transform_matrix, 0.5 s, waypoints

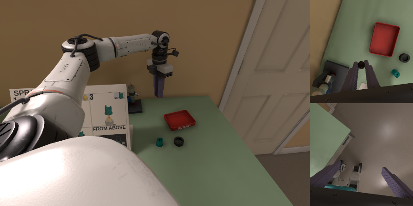R 410 -160 340, 0 0 -100, 0 -100 0, 128. L 475 547 142, -1 0 -100, 5 -100 0, 20. Base. Head 55 36. Camera 120 72 517, 46 66 -59, 82 -57 0
right matrix: 1.000 -0.001 0.001 0.410 -0.001 -1.000 0.001 -0.160 0.001 -0.001 -1.000 0.340; gripper: 0.128
left matrix: 0.999 0.049 -0.007 0.475 0.049 -0.999 0.002 0.547 -0.007 -0.003 -1.000 0.142; gripper: 0.020
base: 0.000 0.000 0.000
head: 0.961 0.629

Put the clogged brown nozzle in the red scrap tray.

left matrix: 0.999 0.048 -0.002 0.531 0.048 -0.999 -0.003 0.448 -0.002 0.002 -1.000 0.068; gripper: 0.000
head: 0.959 0.629
